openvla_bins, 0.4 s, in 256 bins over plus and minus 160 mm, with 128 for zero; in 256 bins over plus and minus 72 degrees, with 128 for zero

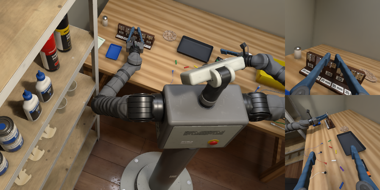R 424 -201 1720, -78 -13 62, 51 -70 50, 124. L -40 -391 1844, 3 -85 53, 100 6 4, 15. Camera 1495, 11 -50 -86

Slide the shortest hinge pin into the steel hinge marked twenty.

128 128 128 128 128 128 255 127 137 119 128 128 128 114
